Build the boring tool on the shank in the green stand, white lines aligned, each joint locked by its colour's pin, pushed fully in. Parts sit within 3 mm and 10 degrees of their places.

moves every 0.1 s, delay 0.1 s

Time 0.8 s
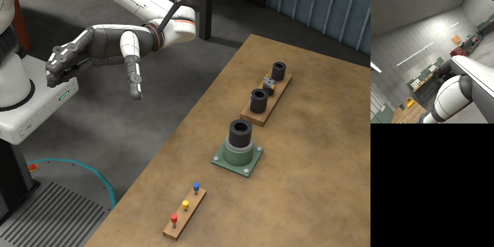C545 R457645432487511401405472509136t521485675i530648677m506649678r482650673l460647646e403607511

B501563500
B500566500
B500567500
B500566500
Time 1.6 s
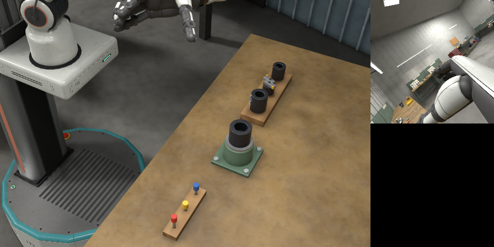C545 R484645482487511401405472509136t521485675i530648677m506649678r482650673l460647646e430607560

B500541500
B500532500
B500522500
B501511500
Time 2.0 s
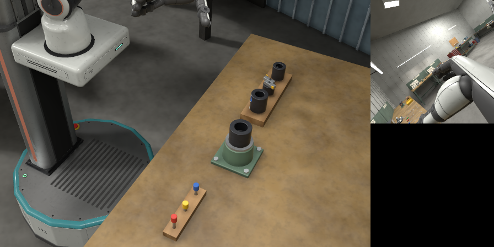C545 R492645497487511401405472509136t521484675i530648677m506649678r482650673l460647646e440607578

R498500498
hold
hold
hold
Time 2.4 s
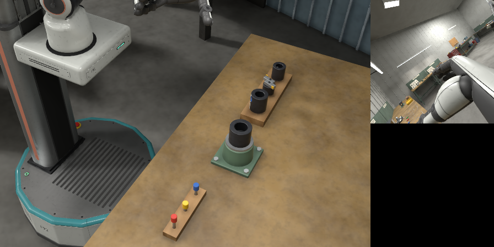C545 R493646497487511401405472509136t521484675i530648677m506649678r482650673l460647646e440607578

hold
hold
hold
R498501500
R498505500e500506500
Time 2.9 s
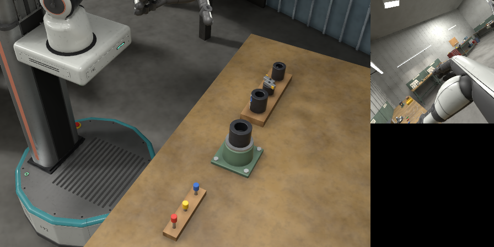C545 R493645497487511401405472509136t521484675i530648677m506649678r482650673l460647646e440607578

R499511500e500513500
R499517500e500519500
R499522500e501521500
R498526500e502522499
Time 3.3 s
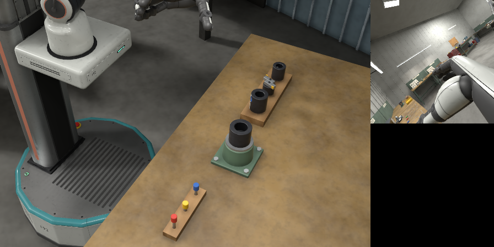C545 R493650497487511401405472509136t521484675i530648677m506649678r482650673l460647646e440612578

R498522500e501520500
R498519500e500520500
R499519500e500521500
R499520499e500521500
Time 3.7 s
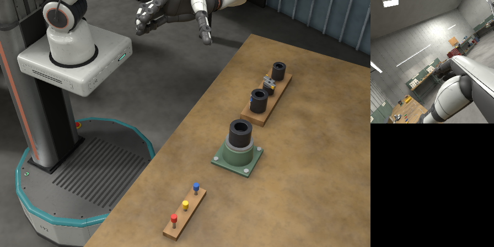C545 R493662497487511401405472509136t521484675i530648677m506649678r482650673l460647646e441624578

R499520499e500520500
R498519500e500520500
R498519500e499520500
R499519500e499520500
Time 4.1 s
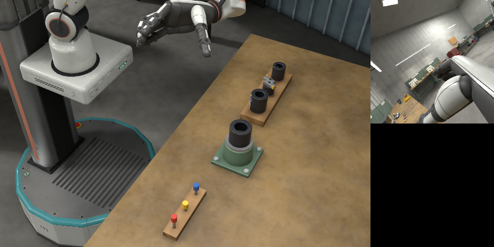C545 R493671497487511401405472509136t521484675i530648677m506649678r482650673l460647646e441633578

R499519500e500520500
R499520500e500520500
R498519500e500520500
R498517500e499519500
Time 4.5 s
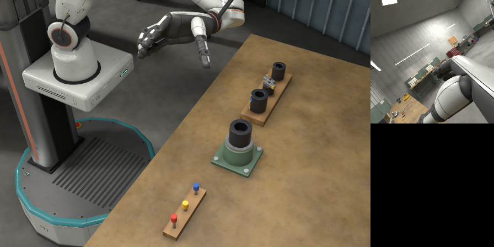C545 R493679497487511401405472509136t521484675i530648677m506649678r482650673l460647646e441639578

R499514500e498519501
R499508500e498514501
hold
hold
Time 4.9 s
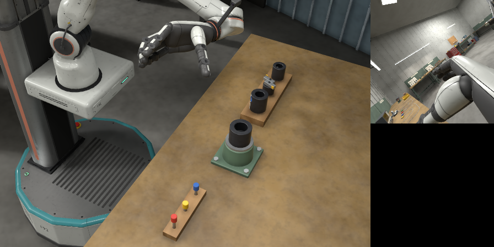C545 R493685497487511401405471509136t521484675i530648677m506649678r482650673l460647646e440647578

hold
R499501500
hold
hold
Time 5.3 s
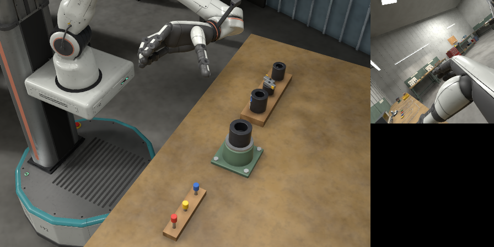C545 R493685497487511401405472509136t521484675i530648677m506649678r482650673l460647646e440647578

Ri501500500r500495501
Ri502500500m501500500r500467498l502482507
Ri503500500m502500500r502420471l506440504
Rm503500500r503419436l510413471
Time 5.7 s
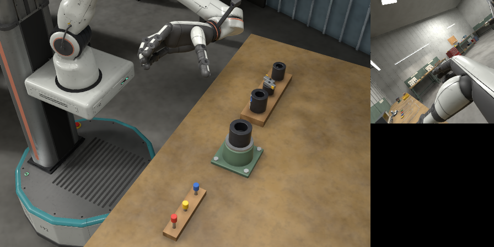C545 R493685497487511401405472509136t521485675i531648677m506649678r482624672l462634652e440647578

Rr502453429l507435435
Rr501489455l503474442
Rr501500484l500499474
Rl501500495
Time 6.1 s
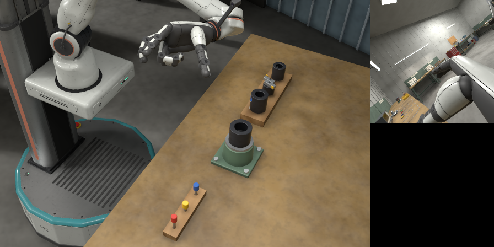C545 R493685497487511401405472509136t521484675i533648677m509649678r485557596l469554590e440647578

R499500500r501500498l501500497
R502502502502498502500
R506505505504496504500t500504501i501493501m500496500r500500499l500502496
R512509509506492507500t500509501i501488501m500491500
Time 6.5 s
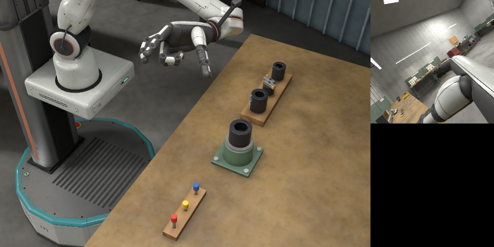C545 R494687498490514401405468506136t521485676i533646678m509648678r486557594l470555586e440647579

R518514513509489509500t500511501i500487500m500488500
R524519518513485510500t500513500i500489500m500488500
R528524522516482509500t500512500i500488500m500488500
R531527526517479507500t500512500i500487500m500488500
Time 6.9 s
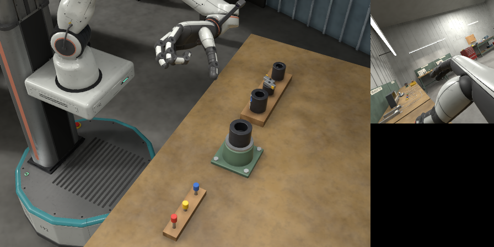C545 R504695504504527404411457484112t522500677i534631678m509634678r486557594l469556585e439646582

R532529529519478505500t500513500i500488500m500488500
R531529529519479502500t500512500i500488500m500488500
R530529529520479500500t500511500i500495500m500488500
R528528529520480498500t500503500i500496500m500495500
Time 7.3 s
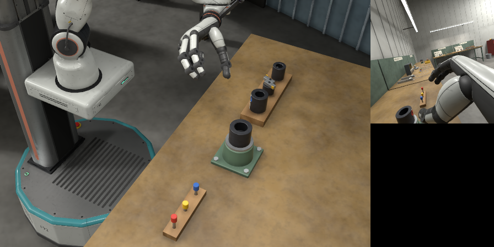C545 R522711519532554422426463444077t522517677i534614678m509616678r486557594l469556585e432643588

R525526528519482496500t500503500m500496500
R523525528518483495500t499500500m500499500
R522523526518485495500t500510499i500495499m500494499r500500498l501500498
R518519523516487495500t500502500i500499500m500499500r499500500l501500500
